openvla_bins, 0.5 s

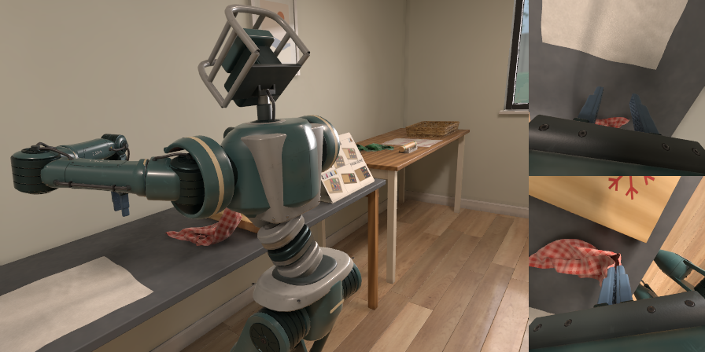R -95 62 1251, 5 96 26, 99 0 -16, 2. L -447 105 1072, -3 94 34, -73 -25 63, 44. Base. Camera 1336, -8 -97 -25

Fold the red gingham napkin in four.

136 135 129 125 126 124 12 128 128 128 128 128 128 101 128 128 128
